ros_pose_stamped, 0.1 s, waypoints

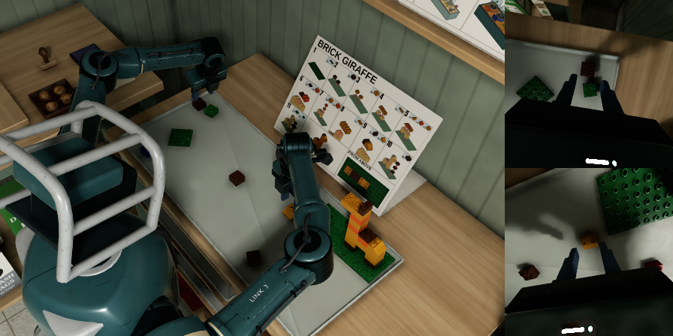R 515 81 57, -1 0 -100, 3 -100 0, 39. L 525 538 79, -1 34 -94, 100 0 -1, 43. Base. Camera -1 -532 1140, 35 54 -77, 83 -55 -1
right_pose: {position: {x: 0.5147, y: 0.0810, z: 0.0568}, orientation: {x: -1.000, y: -0.016, z: 0.005, w: 0.001}}
right_gripper: {position: 0.0394}
left_pose: {position: {x: 0.5250, y: 0.5377, z: 0.0787}, orientation: {x: -0.696, y: -0.697, z: -0.120, w: 0.125}}
left_gripper: {position: 0.0434}
base: {forward: 0.0000, left: 0.0000, turn_left: 0.000}

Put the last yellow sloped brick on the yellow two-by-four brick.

right_pose: {position: {x: 0.5146, y: 0.0809, z: 0.0568}, orientation: {x: -1.000, y: -0.010, z: 0.003, w: 0.001}}
left_pose: {position: {x: 0.5225, y: 0.5603, z: 0.0611}, orientation: {x: -0.678, y: -0.713, z: -0.121, w: 0.130}}
base: {forward: 0.0002, left: 0.0001, turn_left: 0.000}
